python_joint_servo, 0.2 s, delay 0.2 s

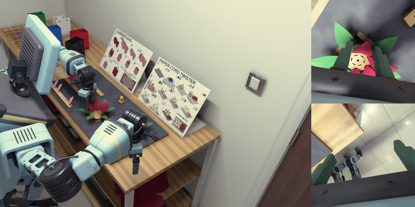R joints 30 116 19 103 118 -97 40, 420 -471 207, 0 0 -100, -35 -94 0, 110. L joints 143 28 -101 107 -75 84 20, 479 97 72, -1 2 -100, 83 56 1, 39. Torso joints 281. Base. Camera 14 -1089 1062, 50 62 -61, 82 -57 9
right.servo_j([0.527, 2.018, 0.330, 1.792, 2.060, -1.685, 0.696])
right.gripper.move(0.110)
left.servo_j([2.504, 0.489, -1.770, 1.859, -1.307, 1.472, 0.354])
left.gripper.move(0.039)
torso.move(0.281)
base.move(0.000, 0.000, 0.000)

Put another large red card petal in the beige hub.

left.servo_j([2.511, 0.489, -1.763, 1.856, -1.298, 1.480, 0.352])
left.gripper.move(0.042)
